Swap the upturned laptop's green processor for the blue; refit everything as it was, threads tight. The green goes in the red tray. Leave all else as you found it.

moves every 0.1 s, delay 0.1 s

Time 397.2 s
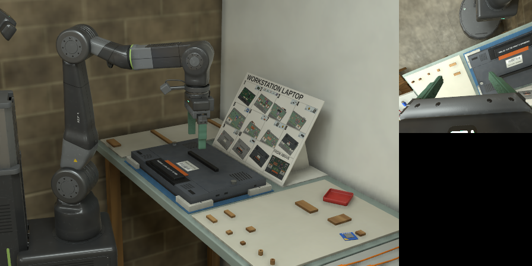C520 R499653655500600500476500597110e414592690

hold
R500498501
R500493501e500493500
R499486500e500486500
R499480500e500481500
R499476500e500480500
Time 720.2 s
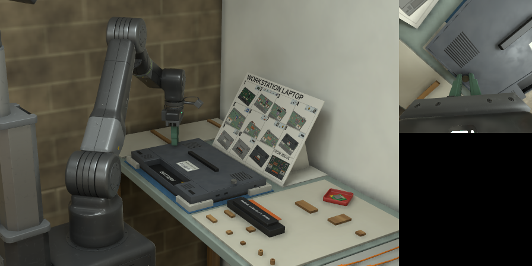C520 R480697764500600500477500403016e448586694

R500499499501560500500
R500499499501560500500
R500499499500560500500
R500499499500560500500
R500499499501560500500
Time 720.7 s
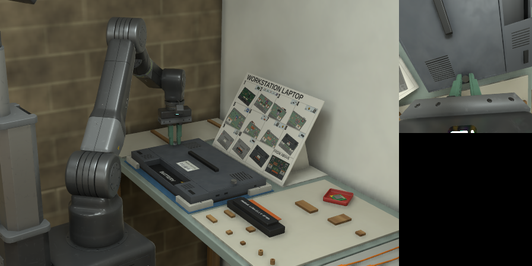C520 R480697764500600500402500478016e449586694

R500499499501560500500
R500499499500560500500
R500499499500560500500
R500499499500560500500
R500499499500560500500
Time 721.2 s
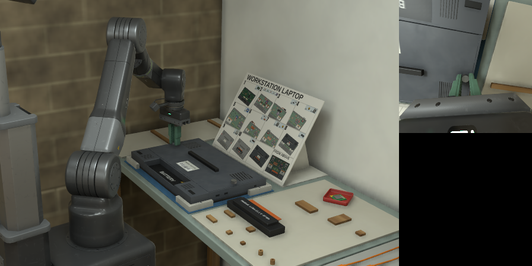C520 R480697764500600500438500579016e449586694

R500499499500560500500
R500499499500560500500
R500499499500560500500
R500499499500560500500
R500499499500560500500
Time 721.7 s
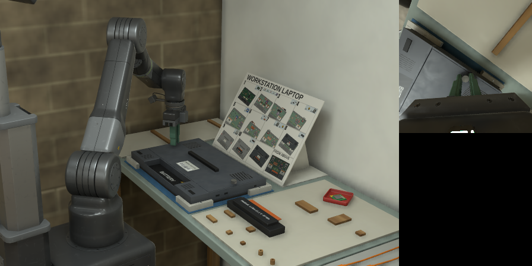C520 R480697764500600500533500594016e449587694

R500499499500560500500
R500499499500556500510
R500499498500535500500
hold
R500499498500502500500
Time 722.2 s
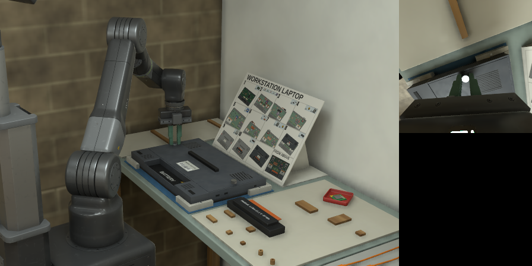C520 R480697764500600500597500525020e449586694

R500499499500496500500
R500499499500475500500
R500499499500453500500
R500499499500442500500
R500499499501440500500
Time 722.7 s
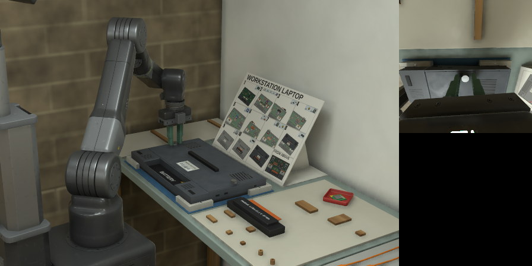C520 R480697764500600500576500565026e449587694

R499499498501440500500
R500499498500440500500
R500499499500440500500
R500499499500440500500
R500499498500440500500
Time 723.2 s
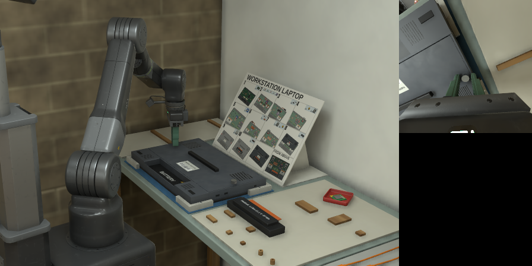C520 R480697764500600500474500597026e449587694

R500499498500440500500
R500499499500440500500
R500499499501440500500
R499499499501440500500
R500499498500440499500
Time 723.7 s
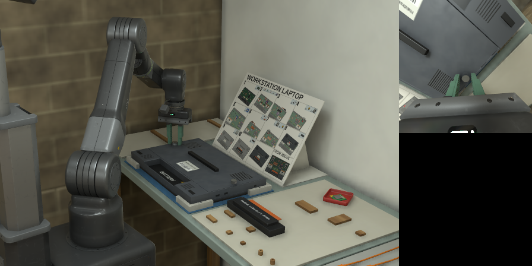C520 R480697764500600500404500529026e449586694

R500499499500440499500
R500499499500440500500
R500499499500441500500
R500499499500441500500
R499499499500440500500
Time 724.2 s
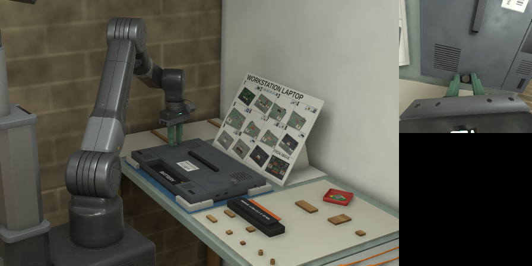C520 R480697764500600500440500420026e449587694

R499499498500440500500
R500499498501440500500
R500499499501440500500
R500499499500440500500
R500499499500444500474
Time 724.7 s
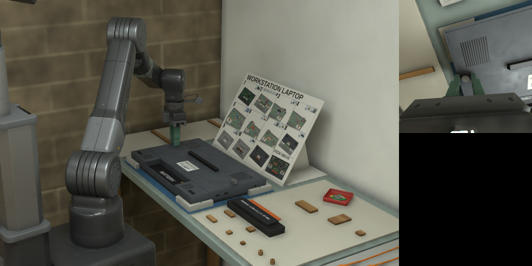C520 R480697764500600500536500407026e449586694

R500499499500465500500
R500499498501487500500
hold
hold
hold
